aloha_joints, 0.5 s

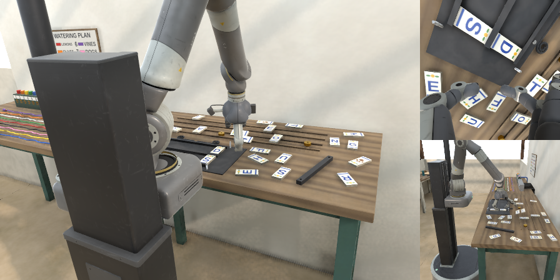R joints 61 20 54 132 -31 37 -27, 468 -58 915, 12 6 -99, 88 45 13, 40, tips 0 -33 158, 30 125 157, 0 31 160, -30 124 157. Torso joints 732. Base. Camera -522 -505 1382, 80 46 -38, 47 -88 -6
[1.060, 0.348, 0.947, 2.300, -0.549, 0.646, -0.475, 0.26, 0.000, -0.033, 0.158, 0.030, 0.125, 0.157, 0.000, 0.031, 0.160, -0.030, 0.124, 0.157, 0.732, 0.000, 0.000, 0.000]

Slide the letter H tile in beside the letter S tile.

[0.878, 0.359, 0.627, 2.236, -0.571, 0.664, 0.289, 0.26, 0.000, -0.032, 0.158, 0.030, 0.125, 0.157, 0.000, 0.031, 0.160, -0.030, 0.124, 0.157, 0.732, 0.000, 0.000, -0.001]
